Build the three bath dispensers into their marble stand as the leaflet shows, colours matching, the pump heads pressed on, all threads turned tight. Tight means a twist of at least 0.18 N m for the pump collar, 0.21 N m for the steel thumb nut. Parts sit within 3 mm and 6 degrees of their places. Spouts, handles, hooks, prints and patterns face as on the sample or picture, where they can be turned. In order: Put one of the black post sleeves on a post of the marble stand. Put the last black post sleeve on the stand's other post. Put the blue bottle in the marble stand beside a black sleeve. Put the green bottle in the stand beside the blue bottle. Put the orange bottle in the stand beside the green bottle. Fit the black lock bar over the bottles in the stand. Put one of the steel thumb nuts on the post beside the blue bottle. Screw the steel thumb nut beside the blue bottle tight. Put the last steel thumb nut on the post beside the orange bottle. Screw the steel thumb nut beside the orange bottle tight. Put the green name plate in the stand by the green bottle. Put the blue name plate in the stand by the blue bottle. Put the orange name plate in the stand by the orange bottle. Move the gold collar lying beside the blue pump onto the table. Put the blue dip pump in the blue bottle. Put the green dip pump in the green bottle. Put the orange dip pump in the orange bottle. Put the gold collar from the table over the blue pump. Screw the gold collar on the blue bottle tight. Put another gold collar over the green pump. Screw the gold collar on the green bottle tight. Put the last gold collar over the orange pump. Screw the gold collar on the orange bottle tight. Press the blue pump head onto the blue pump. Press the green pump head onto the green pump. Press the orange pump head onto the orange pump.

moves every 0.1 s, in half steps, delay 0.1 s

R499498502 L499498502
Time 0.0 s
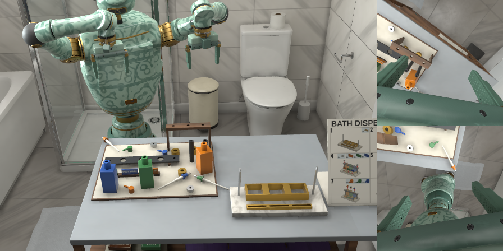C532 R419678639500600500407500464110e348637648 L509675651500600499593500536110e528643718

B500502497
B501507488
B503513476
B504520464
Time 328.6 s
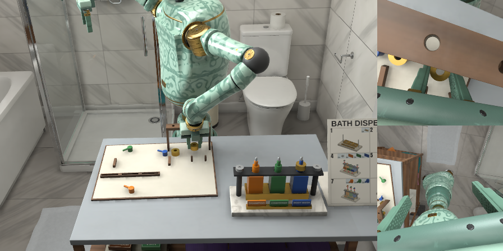C532 R383652709500600500463500593110e399608779 L498749614497596528599500510033e554648598

L500498500
L503498500500498500500
L506488495500490500500
L511476488500478500500e535490527
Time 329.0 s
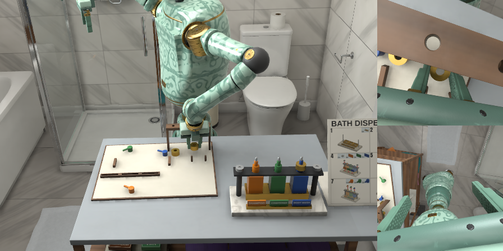C532 R383652709500600500463500593110e399608779 L498748614497596528599500511033e554648598

L518468481499462502500e546488542
L527468473499450502500e553484553
L533468464500438500500e559484562
L537468458500430500500e556486567
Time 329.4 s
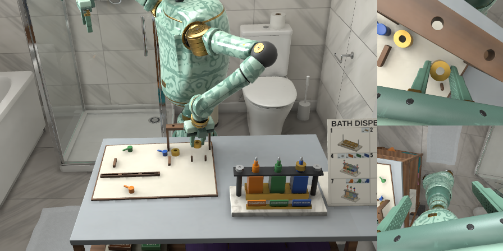C532 R383652709500600500463500593110e399608779 L500744610491596526595501531033e564645606

L538468456498428499500e550490568
L540470455498428499500e542492565
L540470455500428500500e536498563
L542470454500428500500e532498559
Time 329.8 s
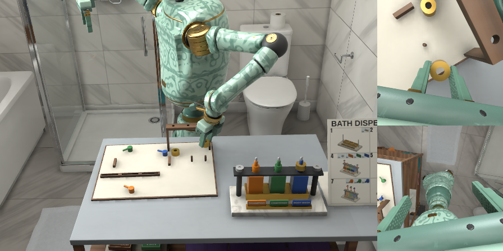C532 R383652709500600500463500593110e399608779 L509736600478596517563501578033e574643620

L542470454500428500500e527500556
L544470452500428500500e518488544
L544472452500430500500e504464525
L544472452498428499500e501456520
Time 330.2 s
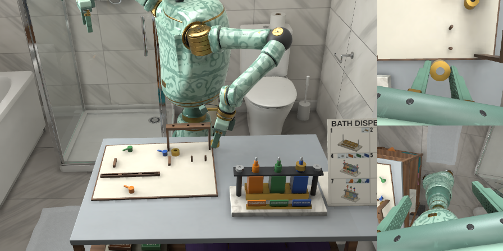C532 R383652709500600500463500593110e399609779 L518730590472596504514500599033e580642632

L546470452498426499500
L545470454497428500500
L547470455499428502500e502480518
L548470453500428500500e490462503
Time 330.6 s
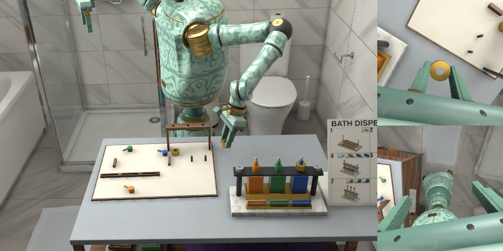C532 R383652709500600500463500593110e399608779 L528724580474596489462501592033e581635637

L548470453500426500500e483452496
L548470453500426500500e483458493
L550468454500426500500e487470494
L550470457500428500500e490480493
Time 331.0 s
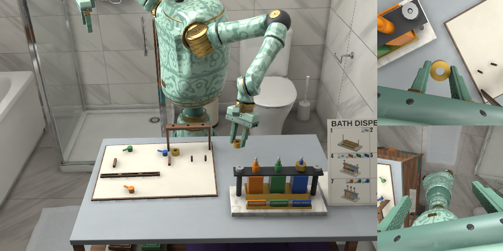C532 R383652709500600500463500593110e399608779 L538717570483596477419500559033e578627637

L550470457498428499500e490484490
L549470459498428499500
L547470458500428500500
L549470459500426500500
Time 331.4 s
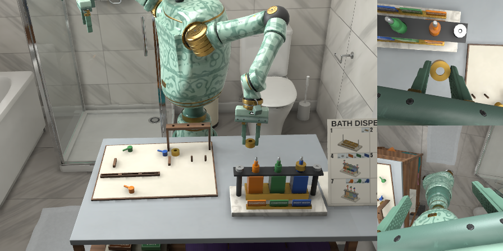C532 R383652709500600500463500593110e399608779 L548711561497596472401500510033e576623634

L552472458500426500500
L552474458500428500500e483496468
L551478460500430500500
L548486460498434499500
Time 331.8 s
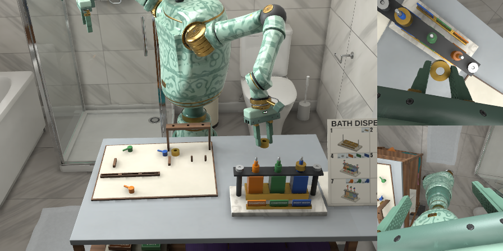C532 R383652709500600500463500593110e399608779 L558706553510596474407500464033e572621628

L543500464498448499500
L535514468498464499500
L524522480500480500500
L511522491
